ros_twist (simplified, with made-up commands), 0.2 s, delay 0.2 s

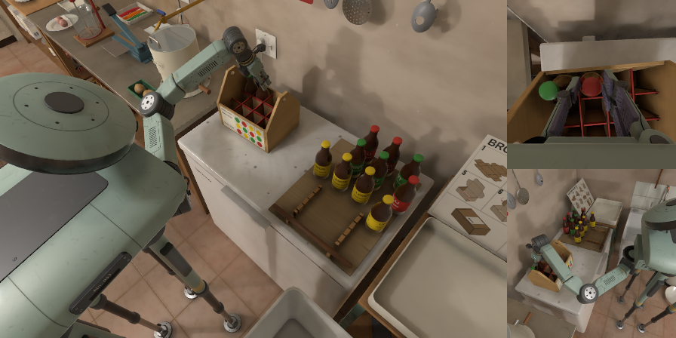R 835 86 175, 41 -9 -91, -21 -98 0, 38. Base. Camera 42 -525 945, 44 40 -81, 58 -81 -8

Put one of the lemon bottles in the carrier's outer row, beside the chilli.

twist: {linear: {x: -0.023, y: -0.033, z: 0.121}, angular: {x: 0.00, y: 0.00, z: 0.00}}
gripper: {position: 0.038}
cmd_vel: {linear: {x: 0.000, y: 0.000}, angular: {z: 0.00}}
